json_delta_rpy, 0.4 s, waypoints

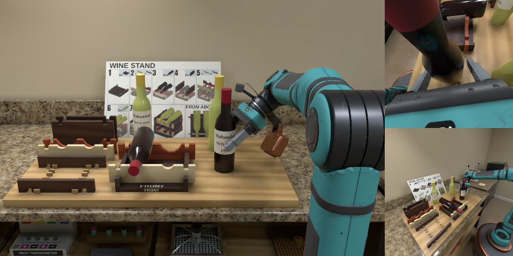R 559 57 1009, -6 76 -64, 100 7 0, 84. Camera -464 342 1450, 92 -17 -36, -19 -98 0

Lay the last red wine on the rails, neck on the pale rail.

{"arm": {"position": {"x": 0.2, "y": 0.3, "z": 3.4}, "rotation": {"roll": 0.0, "pitch": 0.1, "yaw": 0.0}, "grip": 0.45}}
